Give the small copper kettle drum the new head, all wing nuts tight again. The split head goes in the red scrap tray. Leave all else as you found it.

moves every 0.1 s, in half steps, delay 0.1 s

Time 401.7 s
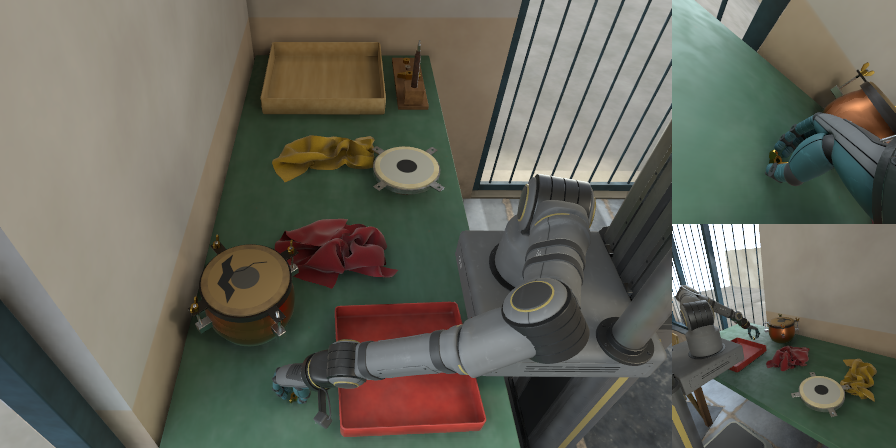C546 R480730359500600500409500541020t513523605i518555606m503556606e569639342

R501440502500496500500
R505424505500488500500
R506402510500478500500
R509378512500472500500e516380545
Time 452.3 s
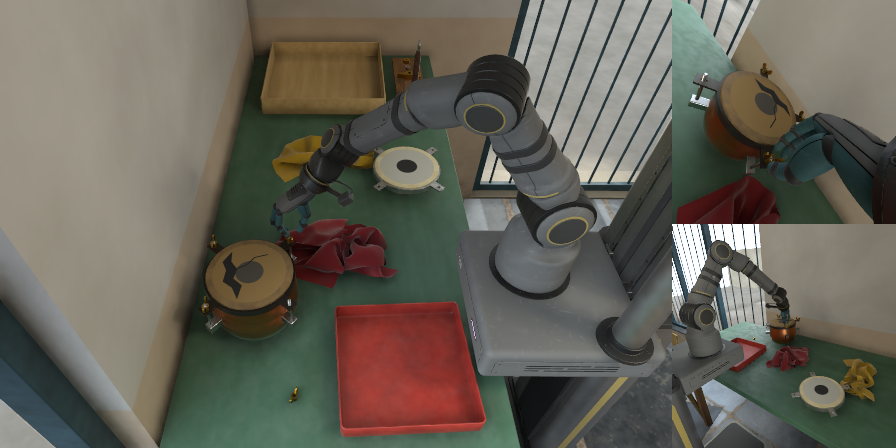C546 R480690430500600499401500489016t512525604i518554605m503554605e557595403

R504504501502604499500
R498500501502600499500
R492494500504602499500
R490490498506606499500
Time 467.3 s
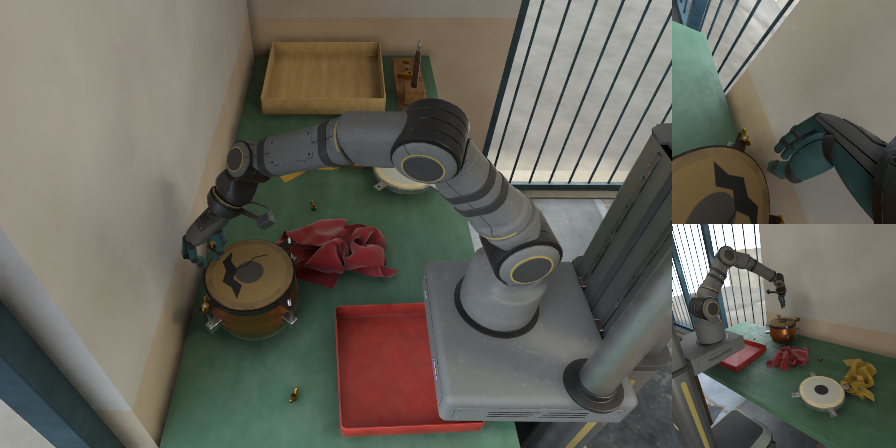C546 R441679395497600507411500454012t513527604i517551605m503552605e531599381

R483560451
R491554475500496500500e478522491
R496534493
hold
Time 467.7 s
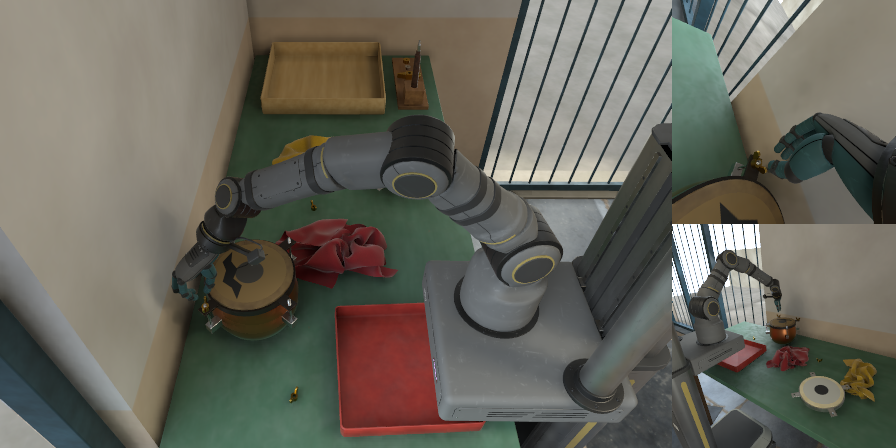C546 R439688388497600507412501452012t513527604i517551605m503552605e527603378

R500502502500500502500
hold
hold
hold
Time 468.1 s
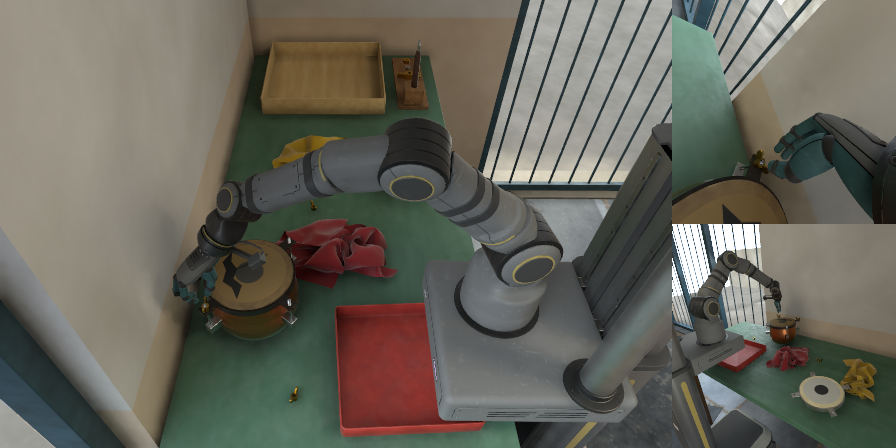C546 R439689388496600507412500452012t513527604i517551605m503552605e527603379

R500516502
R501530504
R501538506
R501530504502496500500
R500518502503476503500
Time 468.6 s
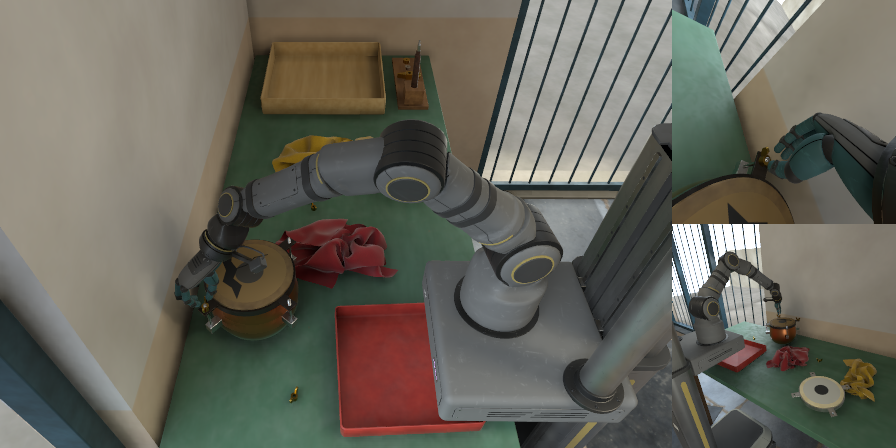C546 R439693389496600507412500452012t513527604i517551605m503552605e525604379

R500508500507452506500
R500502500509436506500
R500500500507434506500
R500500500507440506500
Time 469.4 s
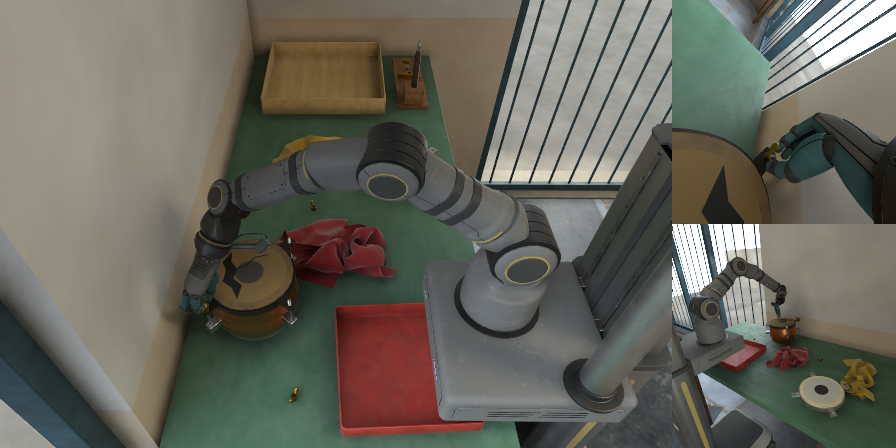C546 R439695389484598508456500410014t516526605i517553605m503552605e520611388

R502500500503454507500t495502499i501498500
R502500500501454506500e483528510
R502500500501454506500i501496500
R502500500500452508500t492503499m500499500
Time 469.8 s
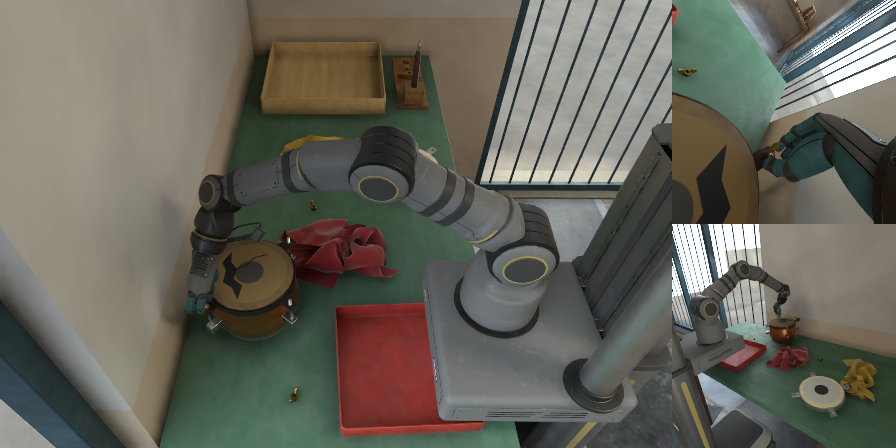C546 R439695388478597504482500402015t519526604i517555606m503552605e517616390

R501500502500452508500t495513496i500489497m500496499
R501502502501466506500t497523491i500483493m501493497
R500500502500482502500t498525490i500482493m501492497
Rt498516493i500489495m500496498
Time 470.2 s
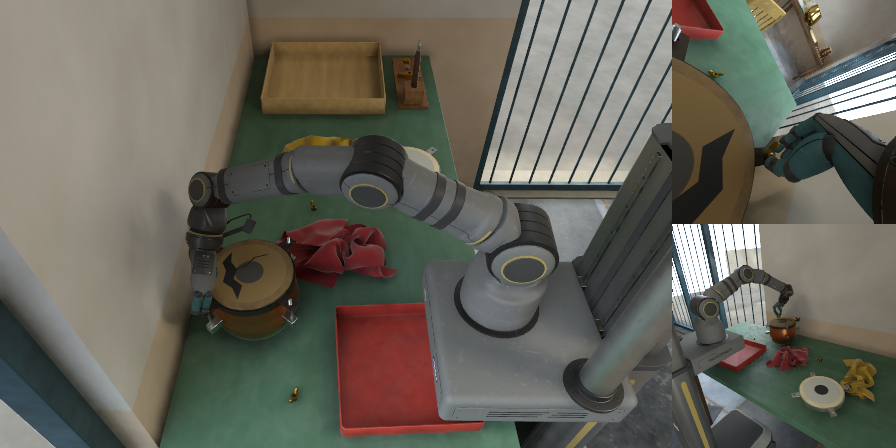C546 R439695388474596498506500400005t517531603i517550605m503549604e515620392

Rt498506498i500494498m500500501
Rt497500500i499497499m500504502
Rt497499501i500498499
Rt497497501i500499500m500503501
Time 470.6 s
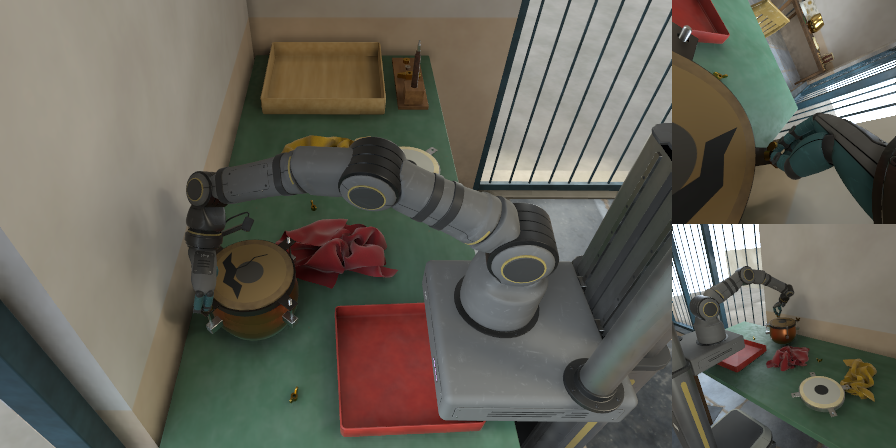C546 R439695388474597498508500400000t516537602i518548604m504546603e515621392

Rt497496501m500502501
Rt497495501i500501500m500502500
Rt497492502i500504501m500504501
Rt497491502i500505501m500504501
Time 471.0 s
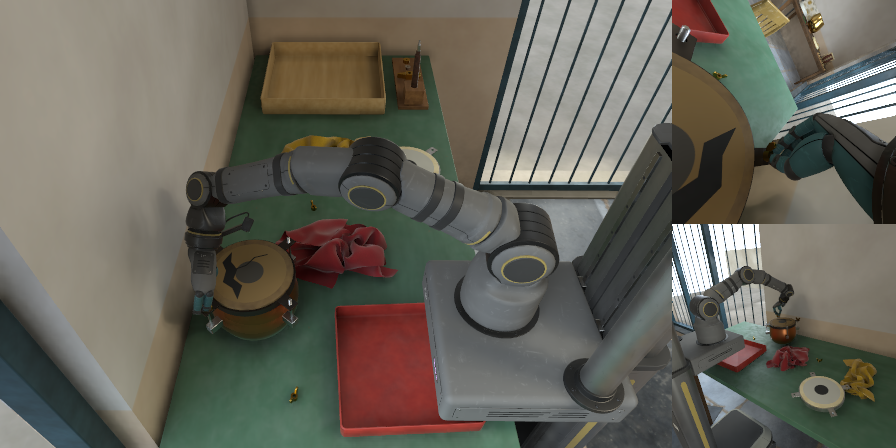C546 R439695388474596498508500400003t515534603i518548604m504549604e515620392

Rt497492502
hold
R502498500i500501500
R503490497
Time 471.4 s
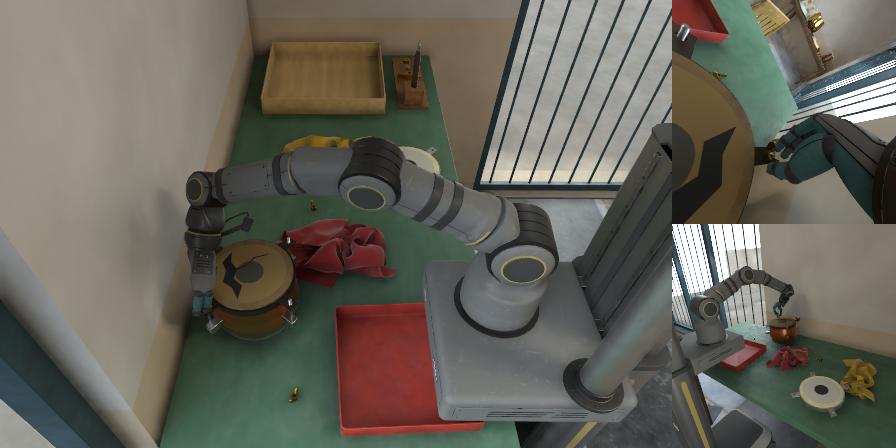C546 R439695388474596498508500400015t512525605i518553605m504553605e515621392

R503482495500508498500
R501476494500548492500
R501476496497594485500t500501500
R506482499494628480500e553418451
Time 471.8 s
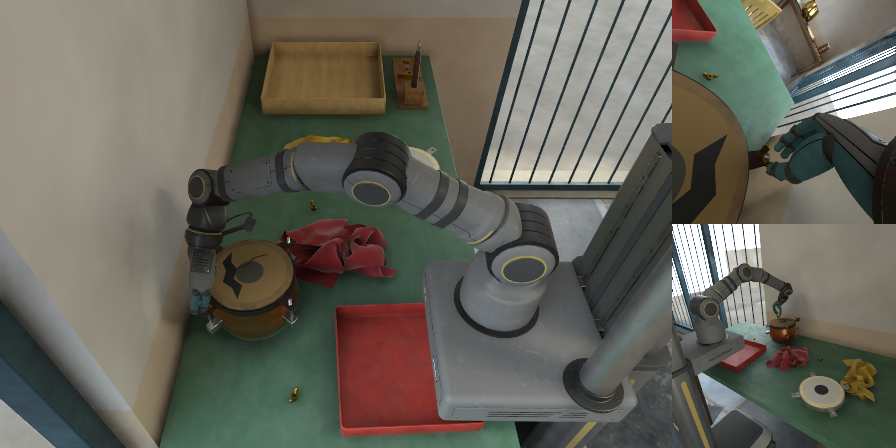C546 R439692388478597504484500401016t512525605i518553605m504553605e518614390

R512490501490638481500e555426443
R516496502486640482500
R518498504483640486500
R515500506482636490500
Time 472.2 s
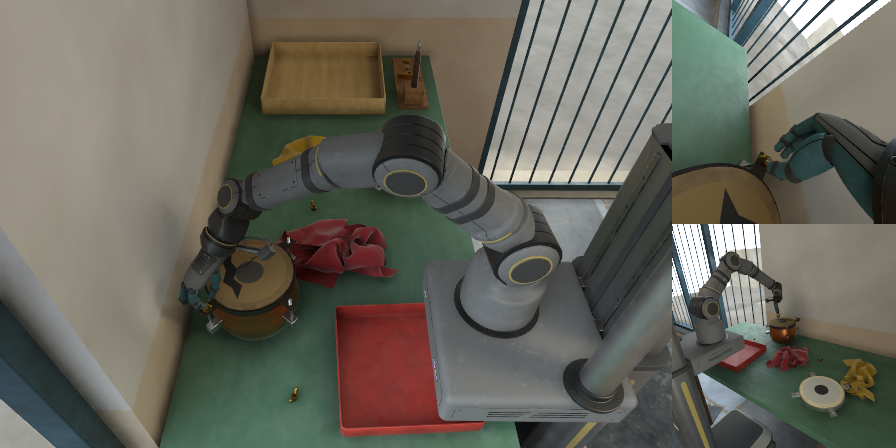C546 R442691388495600507415500448015t512525605i518553605m504553606e528602380

R511500505481632493500
R507502504482630500500e519512385
R505504503481628502500e514548347
R502502500484630507500
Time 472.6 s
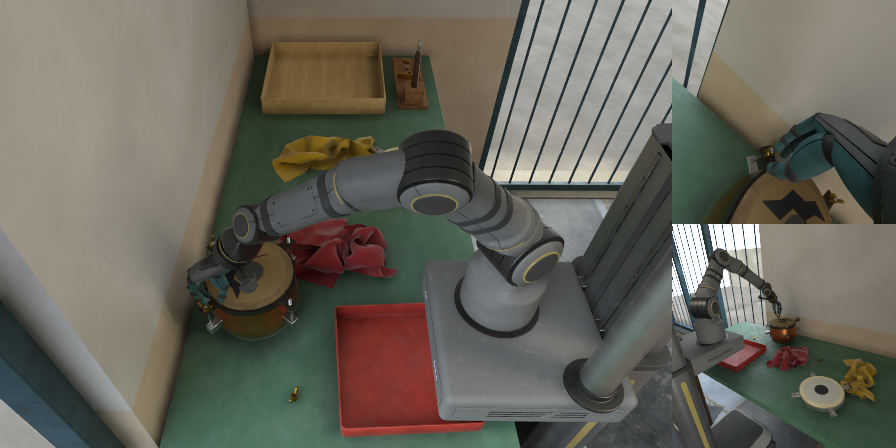C546 R444692388500600496403501526015t512525605i518553605m504553606e532602362

R498496500485630511500
R493492496488634516500
R489492495491636520500
R487508495496614516500
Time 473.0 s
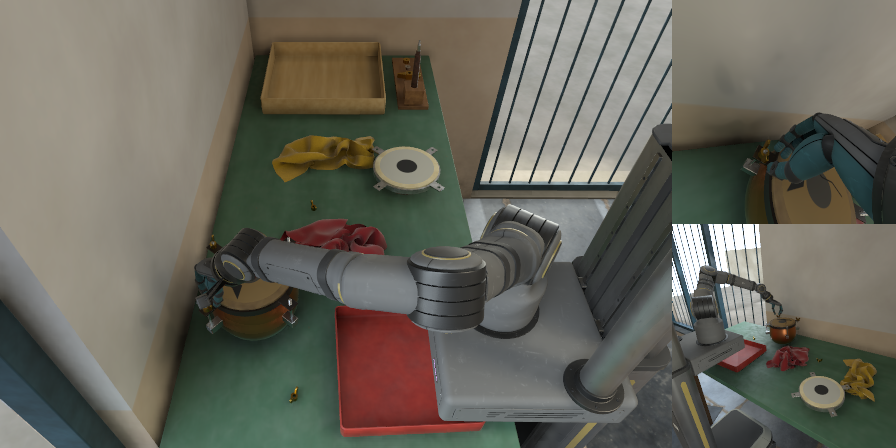C546 R443691388485598490452501588015t512525605i518553605m504553606e533627336

R484530496500570510500
R485538503502506500500
R488526505504442491500e494466515
R492508506508398485500e499404537
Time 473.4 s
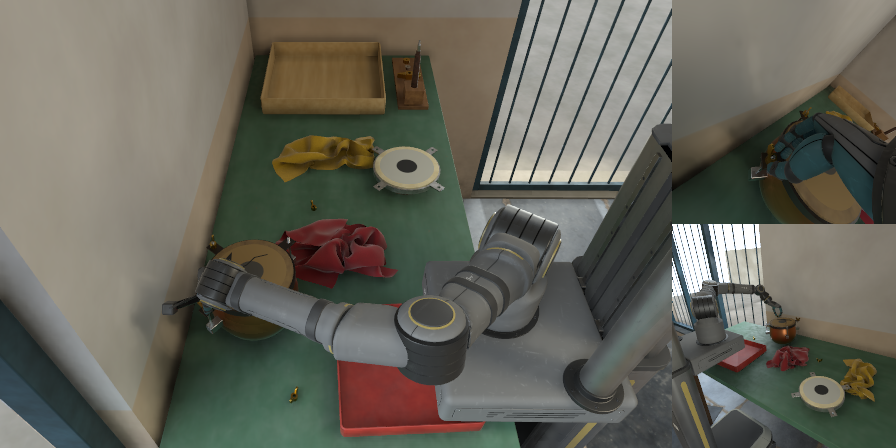C546 R440696388482598494468500595015t512525605i518554605m504553606e530636335

R497502505510378484500e493366574
R495502503514374485500
R496500501517372488500
R494496499518372492500
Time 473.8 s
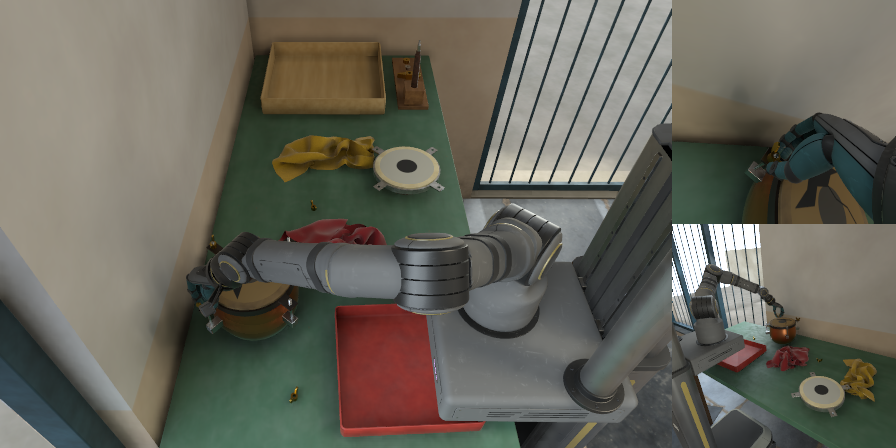C546 R440697388496600492417501556016t513525605i518554606m504553606e529618345

R495492497519372496500t500500499
R495490495518372502500e489468633
R497492495519372505500i500498499
R499496496517370508500
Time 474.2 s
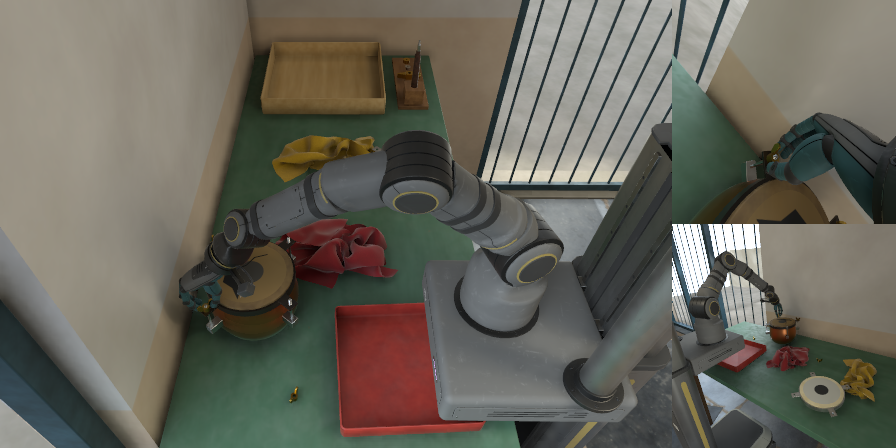C546 R440696388499600505404500473016t513525604i518555606m504553606e526604377

R500498498516370510500
R502500499513372513500i500498500
R504500501510374517500
R506500501508374518500
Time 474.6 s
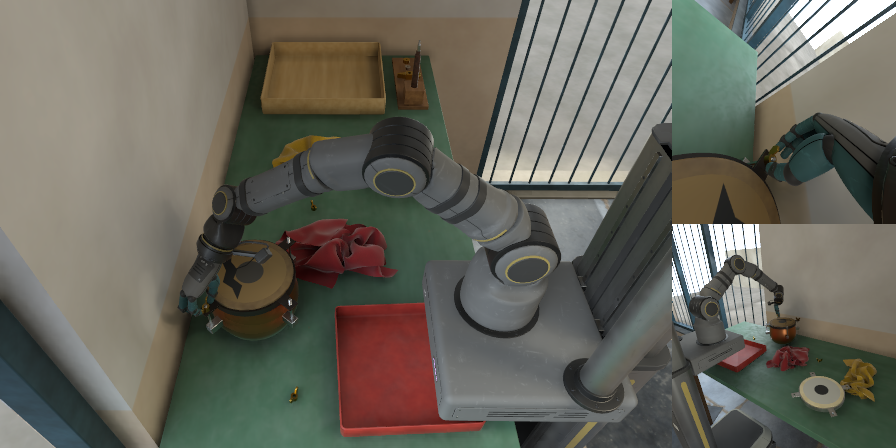C546 R439695387485598509451500413017t514523604i517553605m504553606e521609388

R505502503504372519500t498502500i501499500e458576537
R503496505503396515500
R503488503500436508500t497503500
R500478500500502498500
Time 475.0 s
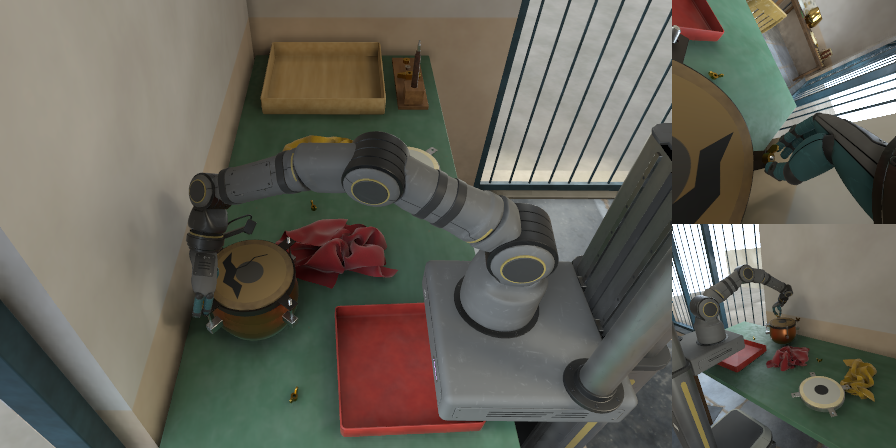C546 R439694388473596496513500401016t514524605i518553605m504553606e515620393

R499476498499568487500t497503499
R500480498496616481500t497503499
R508488500493638478500t499500500i499501500
R516494502491642479500t501499500e556426445
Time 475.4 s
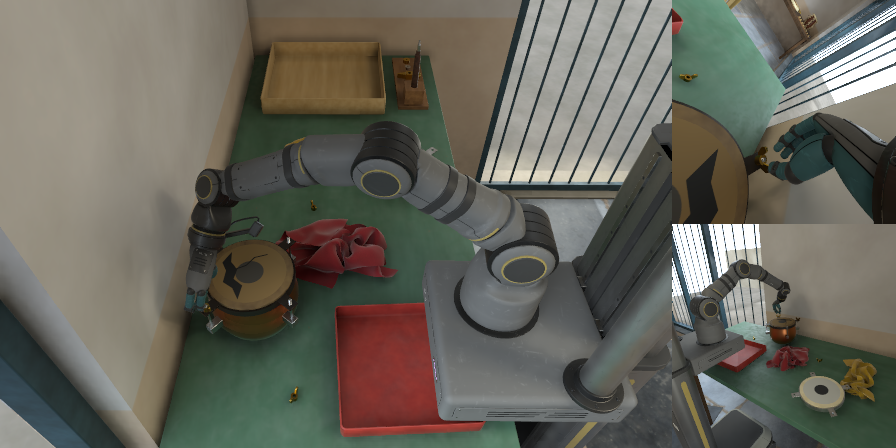C546 R440691387483598507460499409013t511527604i518553605m504553606e522609389

R518498502486642482500e552440438
R516500504482642488500t501499500
R513500505480640491500t501499500
R511502507481638495500
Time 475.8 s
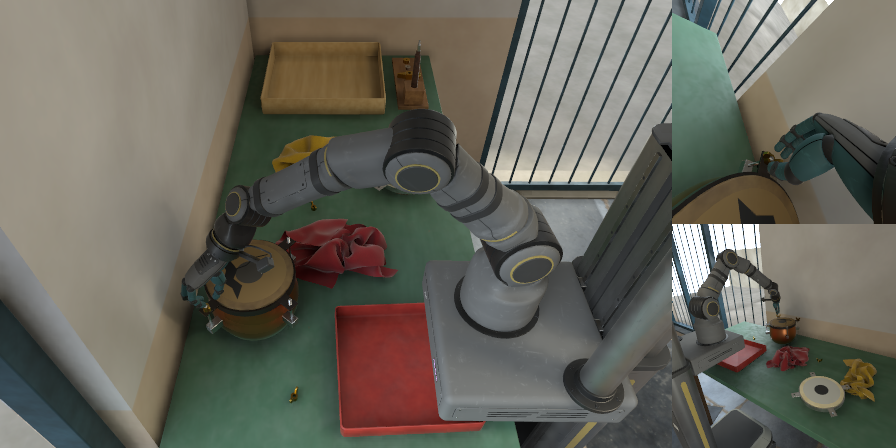C546 R443691388497600506407500462015t512526604i517553605m504553606e528601381

R507502506480634499500
R503502503483632504500
R498498501484632508500
R494494499487634513500
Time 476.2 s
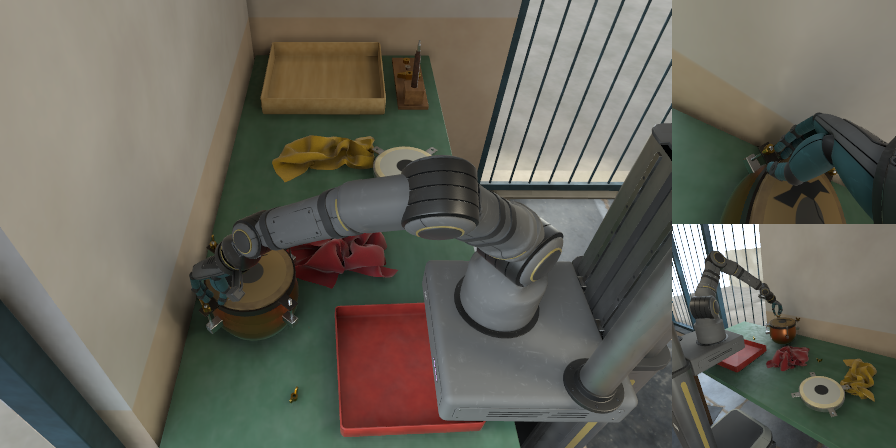C546 R445692388497600492414502551016t513525604i517553605m504553606e532608353

R489492495490638518500
R487494493493642521500e490676413
R485498492497644522500e470654468
R487506493502634519500e451620515
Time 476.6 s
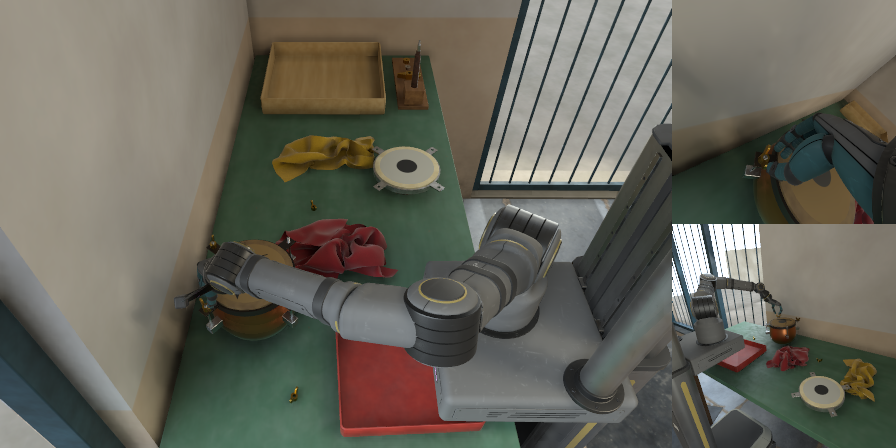C546 R442691387478598495483501598016t513525604i517553605m504553606e531636334

R493524496503590513500
R498538500503544505500
R501532502
hold
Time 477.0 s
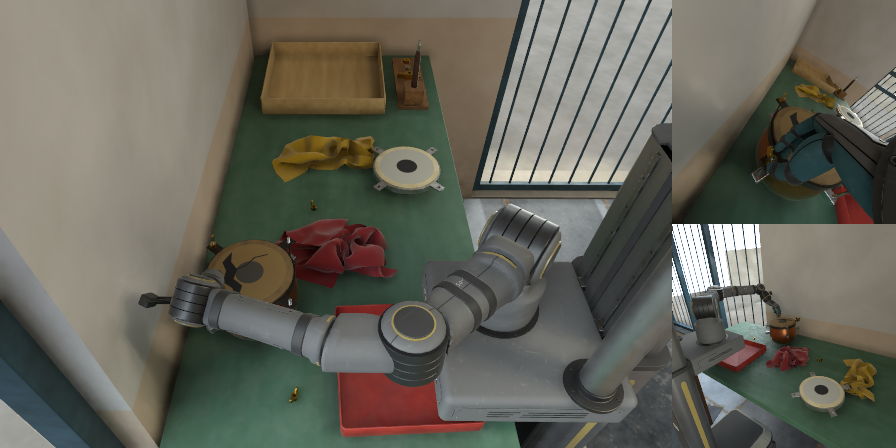C546 R441696387473596507523500597016t513525604i517553605m504553606e526646338

hold
hold
R500498502500492500500
R497498503497452493500
R496498507499404485500
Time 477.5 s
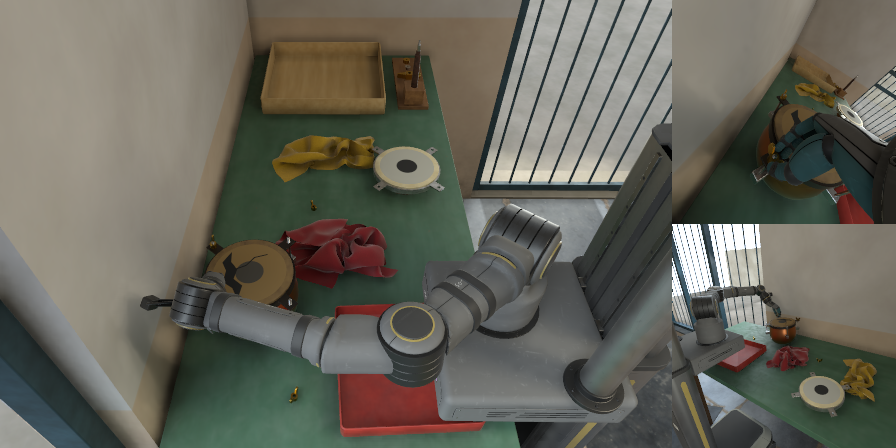C546 R441696387473596506522500598016t513525604i517553605m504553606e526646338

R496498509503370480500e531406489
R496498509509358480500
R494500507513360480500
R495500505514366483500i501499500
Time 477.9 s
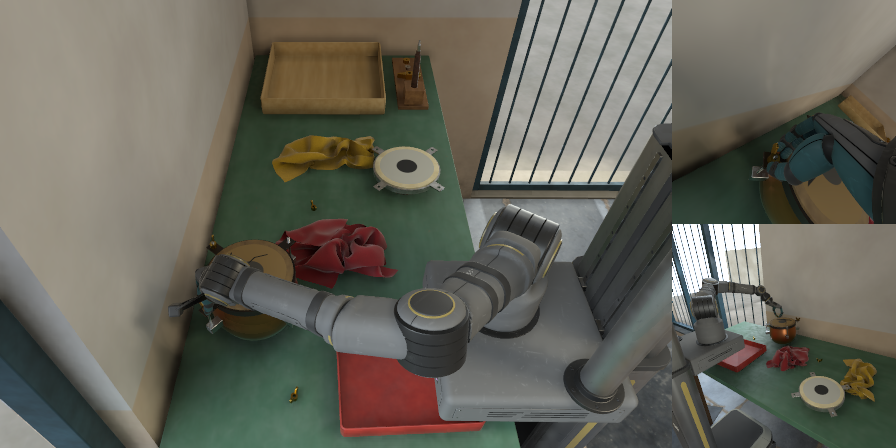C546 R440696388487599491447501585016t513525604i517554605m504553606e530625340

R496500501517370488500
R496496499518372492500
R495492497521368499500t499501500e491432668
R495490497520362503500i500498499
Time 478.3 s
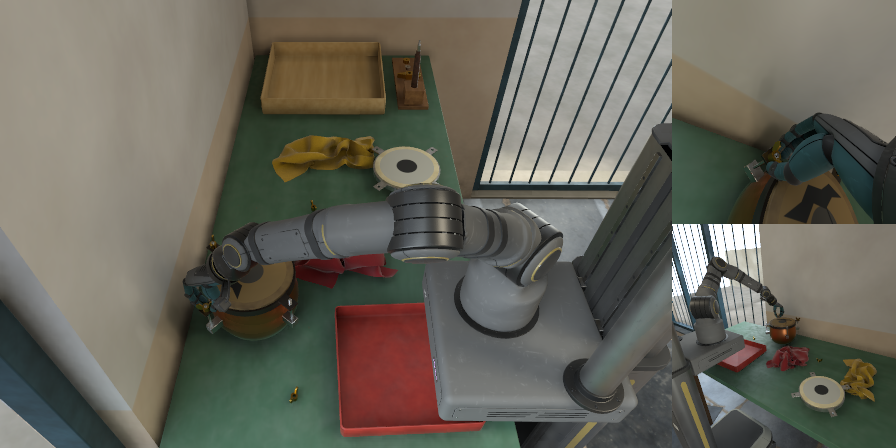C546 R440697388501600497402501522017t513525604i518555606m504553606e527605368

R495492495521358507500t499500500i500497499
R497494495520356511500
R501498496517354514500
R504500499515354516500
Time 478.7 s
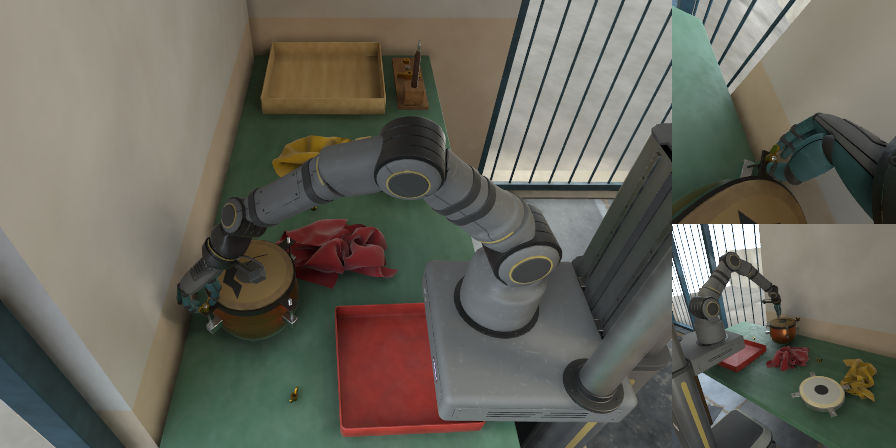C546 R439696388495600508413500450017t513524604i518554605m504553606e525604383

R505502503510354519500t499502500e456566549
R505502503506354520500
R505498505502382517500t498503500
R505488505500428508500t497503499i500501500
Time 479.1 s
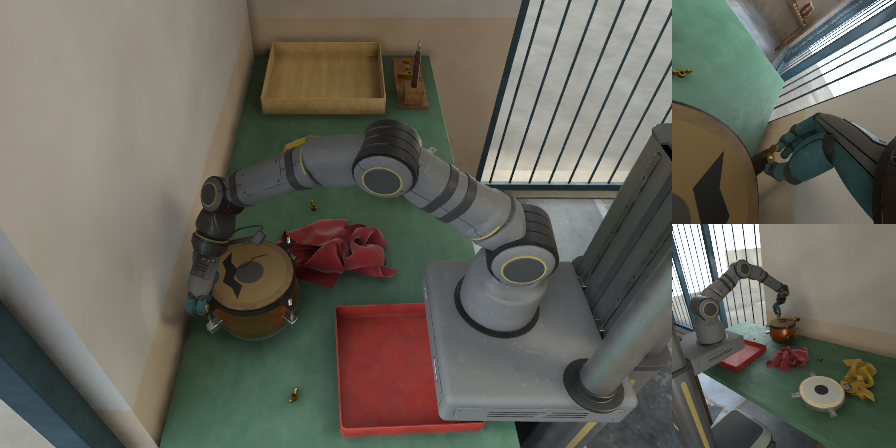C546 R439695387475597501495500400017t515524605i518552605m504553606e516618394

R501480502500498498500t496503499
R500476498499566487500t496503499
R503482497496614481500
R513490499493638478500t501500500e555412449
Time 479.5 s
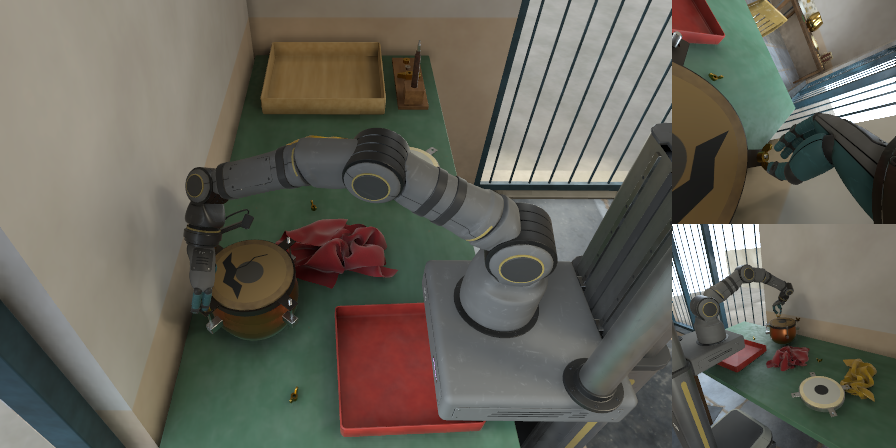C546 R439691387476597502491499400014t511526604i518553605m504553606e520612392

R520496503489642479500t501499500e557424443
R522498503486644482500
R519500505483640486500t501499500
R515500506482636490500
